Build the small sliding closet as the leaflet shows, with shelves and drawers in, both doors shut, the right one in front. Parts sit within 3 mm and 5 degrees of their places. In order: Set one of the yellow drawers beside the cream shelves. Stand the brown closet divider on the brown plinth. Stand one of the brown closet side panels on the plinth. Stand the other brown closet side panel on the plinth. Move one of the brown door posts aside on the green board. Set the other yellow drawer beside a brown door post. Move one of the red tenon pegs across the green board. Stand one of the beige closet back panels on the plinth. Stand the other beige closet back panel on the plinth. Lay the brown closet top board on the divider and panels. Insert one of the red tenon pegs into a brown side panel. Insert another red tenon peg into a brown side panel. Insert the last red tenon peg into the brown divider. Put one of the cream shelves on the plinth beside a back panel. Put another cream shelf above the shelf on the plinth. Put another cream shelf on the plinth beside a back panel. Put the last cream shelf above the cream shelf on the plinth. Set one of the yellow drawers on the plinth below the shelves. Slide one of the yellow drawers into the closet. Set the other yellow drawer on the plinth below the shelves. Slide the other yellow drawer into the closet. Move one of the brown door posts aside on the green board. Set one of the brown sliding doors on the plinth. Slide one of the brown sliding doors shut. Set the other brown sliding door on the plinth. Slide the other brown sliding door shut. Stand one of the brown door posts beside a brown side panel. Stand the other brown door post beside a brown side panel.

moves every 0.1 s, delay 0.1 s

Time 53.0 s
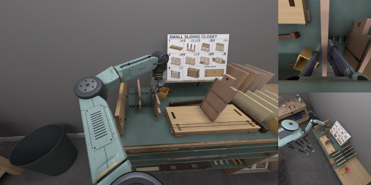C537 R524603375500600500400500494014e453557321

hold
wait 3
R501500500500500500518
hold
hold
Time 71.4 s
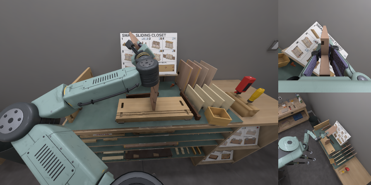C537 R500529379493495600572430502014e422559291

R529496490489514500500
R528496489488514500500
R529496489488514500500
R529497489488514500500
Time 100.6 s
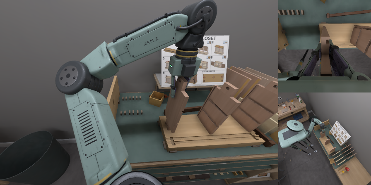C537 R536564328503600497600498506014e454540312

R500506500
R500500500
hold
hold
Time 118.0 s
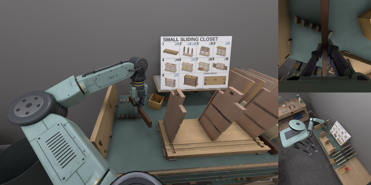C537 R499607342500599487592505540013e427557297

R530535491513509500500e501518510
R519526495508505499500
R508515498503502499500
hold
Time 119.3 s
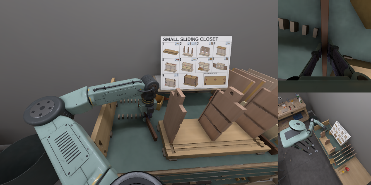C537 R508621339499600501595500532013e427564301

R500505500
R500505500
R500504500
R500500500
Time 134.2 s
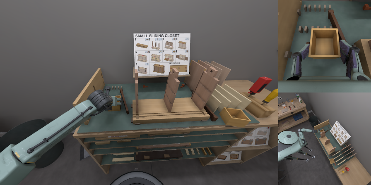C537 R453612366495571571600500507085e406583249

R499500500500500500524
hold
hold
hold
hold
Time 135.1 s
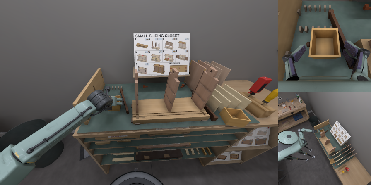C537 R453612366495571571600500507110e406583249

R501489489500500500460
R502479483501501499460
R504471481503501498460
R506466487506502495460
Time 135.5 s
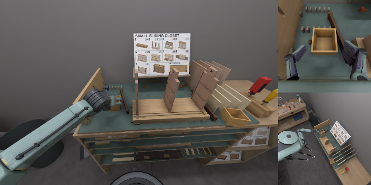C537 R455602359497568573600498506095e406581242

R508463497510503492460
R509461504513504489460
R510459506514504488500e500517493
R510458507515504488500
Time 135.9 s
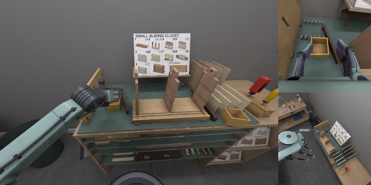C537 R458587359509556582599484500064e406586238

R510459507515504489500
R510459507515504488500
R510459507515504488500e501518507
R510459507515504488500e501517509
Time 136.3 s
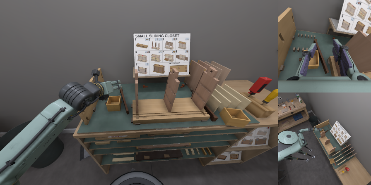C537 R462570362522535591595469489051e407593240

R510459507515504488500e501519513
R510459507516504488500e502519515
R510459507516504488500
R510459507515504488500
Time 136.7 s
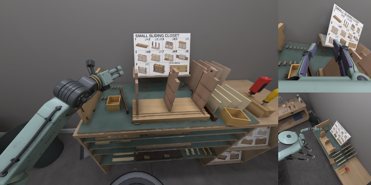C537 R467550365532507595586456474051e407600246

R510459506515504488500
R510459506515504489500
R510459506515504489500
R510460507515504488500
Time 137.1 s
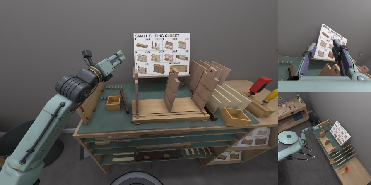C537 R470535367536485592578451462051e409605257

R509464506514504489500
R506473504511503492500
R504483502507501495500
R502492501504500497500
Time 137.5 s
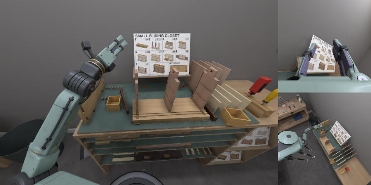C537 R473523369537466587570448450051e412610268

hold
R500500501
hold
hold
B497496500
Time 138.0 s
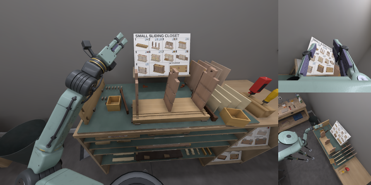C537 R473523369536465586570448450051e413611269

B492489500
B486481500
B481475500
B477469500
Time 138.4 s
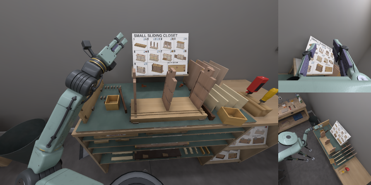C537 R473523369536465586569448450051e413611269

B474464500
B472461500
B471460500
B471460500
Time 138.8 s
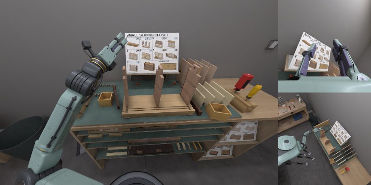C537 R473523369536465587569448450051e413611269

B473463499
B475466499
B479471500
B484478500
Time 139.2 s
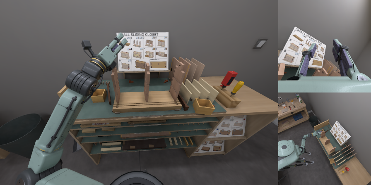C537 R473523369536465587570448450051e413611269

B489486500
B495493500
hold
hold
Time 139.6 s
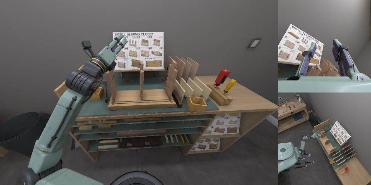C537 R473523369536465587570448450051e413611269

hold
hold
hold
hold
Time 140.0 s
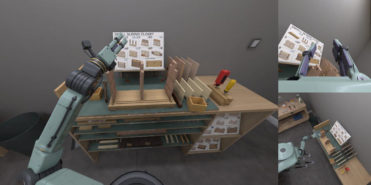C537 R473523369536465587570448450051e413611269

R500497500501501498500
R501494500503502495500
R502488501506503491500
R502483502508505487500
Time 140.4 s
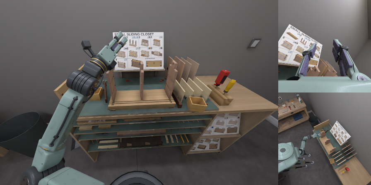C537 R474519370536457583563445445051e415615273

R502481502509505485500
R502480501510506484500
R502480502510506483500
R502480502510506483500
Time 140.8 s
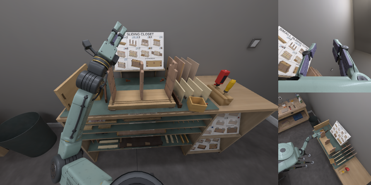C537 R474511370532441574546441434051e426624287

R502480502510506483500
R502480501510505484500
R502480501510505483500
R502480501510506483500
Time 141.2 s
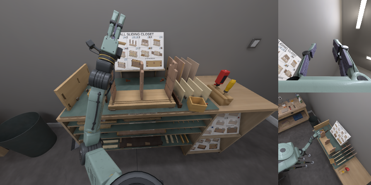C537 R475502371520423561523443421051e443632303

R502481502510506483500
R502480501510505483500
R502480501510505483500
R502481501510505483500
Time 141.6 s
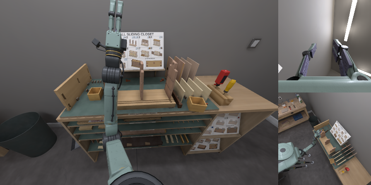C537 R476494371507414550506450413051e465634316

R503483502509505483500
R504486503507505484500
R506492504504505484500
R509500506501504484500
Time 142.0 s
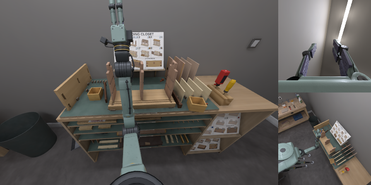C537 R477489373491409541489460409051e491631325

R514509509497503484500
R517516511493503484500
R519523512489503485500
R521528513487503485500e579491475
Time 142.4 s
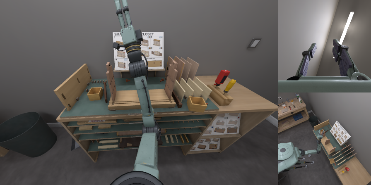C537 R485497378472419552474454415051e522630321

R522531514485503485500e577488469
R523531514485503486500e571484466
R522531513485503486500
R522532514485504485500
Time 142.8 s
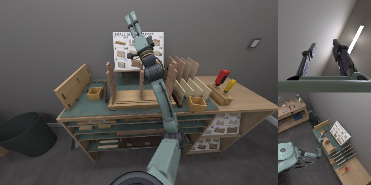C537 R493508383462435566461446425051e550625308

R523532514485503485500
R522531514485503486500
R523532514485503486500
R521530513486503487500e537461461
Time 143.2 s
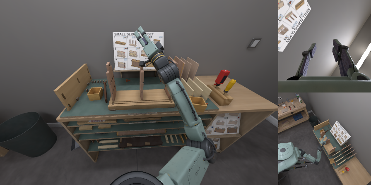C537 R504523390455462581445441441051e570612292

R515519508491502491500
hold
hold
hold
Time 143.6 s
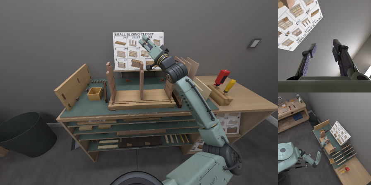C537 R507527391454469583441441445051e576605286

hold
hold
R509513505494502495500
R518526511488503489500
R523532513486504487500
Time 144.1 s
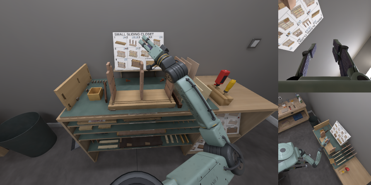C537 R509530393454476586437441450051e579599281

R523533515486505487500e512468479
R521535517486506488500e506472489
R520536519486507488500e503476495
R518538521486508489500e500481502
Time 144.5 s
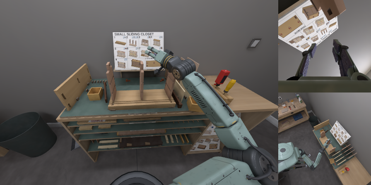C537 R518544399459502591423445466051e582588276

R517541524486509489500e498482507
R515542526487511490500e495483513
R515544527487512490500e493484517
R515546528487513490500e491488521
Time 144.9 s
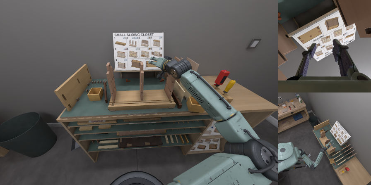C537 R526565411476528593411455491051e580581280

R514543527488512490500e489486523
R514544527488512490500e486487527
R515545528488513490500e483491531
R514543528488513490500e480491533
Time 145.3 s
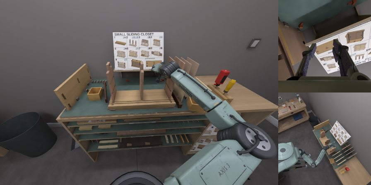C537 R532583423498546589406469514051e575577291

R514544528488513490500e477493535
R514543527488513490500e474496536
R513543527488512491500e471500537
R513540527491512491500e469502536
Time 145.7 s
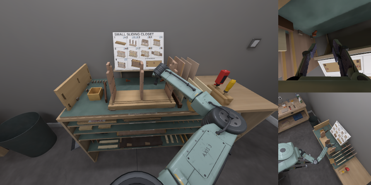C537 R538599433518558580407484532051e565575306

R514535527494513491500
R514528527499513491500
R514523526503512492500
R513518525506511493500
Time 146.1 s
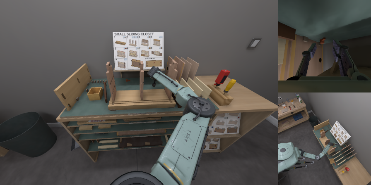C537 R544613445539559571413498549051e552578318

R512514523508510494500
R508510518507508495500
R505506511505505496500
R502503505
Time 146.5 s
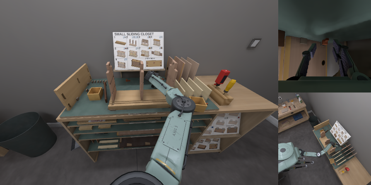C537 R549618453553549569420500560051e543583325

hold
hold
hold
hold
hold
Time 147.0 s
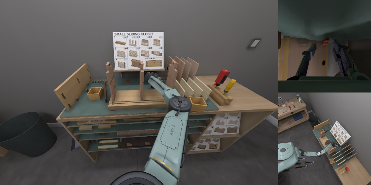C537 R549618454554548570421500561051e543584325

hold
R504501507
R509502513
R513503519501500500500
R515502522
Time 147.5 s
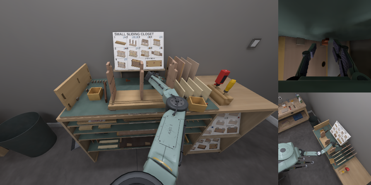C537 R552619459554548570421500561051e538585327

R514502519
R510502513
R506501508
R504500505
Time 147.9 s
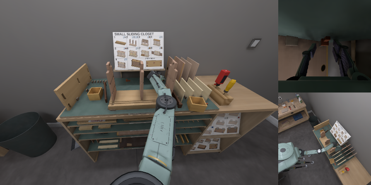C537 R557620465554548570421500561051e528587332

R502500503
hold
hold
R501500500500501500460
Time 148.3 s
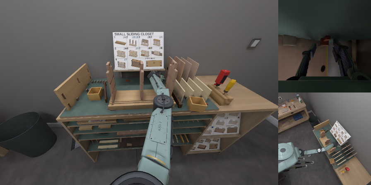C537 R557620466554547570421500561051e526587332

R501500500500501500460
R499500500500500500460
R500500500500500500460
R500500500500500500461
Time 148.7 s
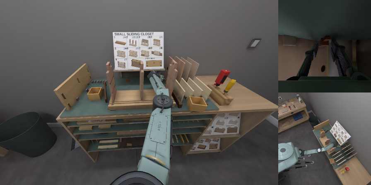C537 R558620466554547569421500562026e525588333

hold
R500500500
hold
hold
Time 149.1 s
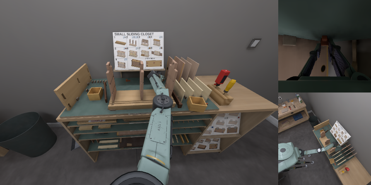C537 R558620466554547570421500561021e525588333

hold
R494497493e517493494
R488493485500499500500
R485488474499496501500
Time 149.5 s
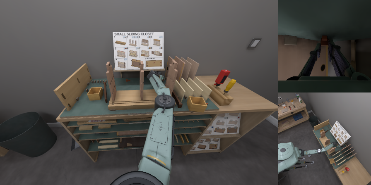C537 R554618461553547570420500560021e532585330

R482485466498493502500
R481480460496490502500
R480477456495488503500e547478464
R480475454495486503500e542476463
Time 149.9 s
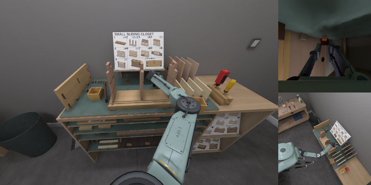C537 R547611447543551575413500550021e554579317

R479475453495486503500e537477461
R480476455494486503500e530482464
R479475454494486503500e527482463
R479475454495486503500e523483464
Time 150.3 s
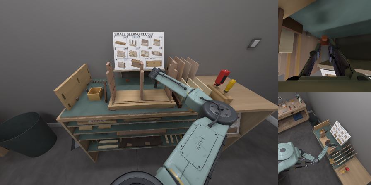C537 R539601427525558578405499532021e568570301

R479475454495486504500e520484464
R479475454495486504500e518486464
R479475454495485503500e515488466
R479475454495485503500e512490469
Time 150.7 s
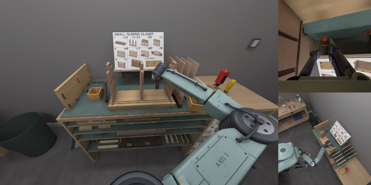C537 R529589405505564577401496510021e575564286

R479475454495486503500e511493470
R478475453495486503500e510495471
R479475454495486503500e508497474
R479475454495485503500e507499476
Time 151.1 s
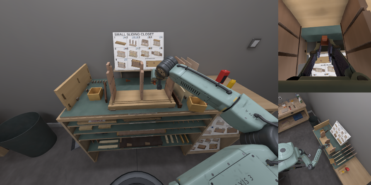C537 R520579385487569572401492490021e580562273

R479475453495485503500e506501479
R476477457496486503500e504501485
R473478461497486503500
R468482467499487503500
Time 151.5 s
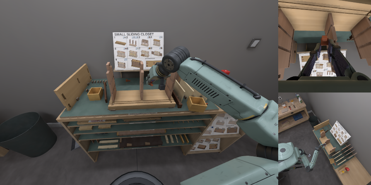C537 R510570368471571564405487471021e582562266

R463485473501488503500e500502502
R456489480504489503500e498499507
R450492486506490503500e497499513
R447496491508491503500e495499518
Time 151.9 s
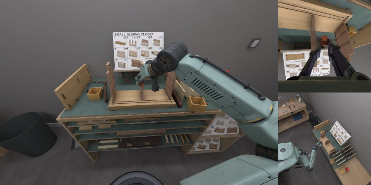C537 R494566360461567563410486459021e581562269

R445497494509491502500e492495522
R444498496510491502500e491494524
R443499497510491503500e488493527
R445502498510490503500e488496528
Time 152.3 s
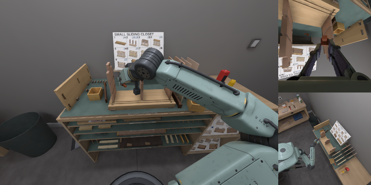C537 R470565358451557566416490446021e577559279

R446506500511489503500e486499530
R446510502512489502500
R448513504512488502500
R447516506512487502500e480514539
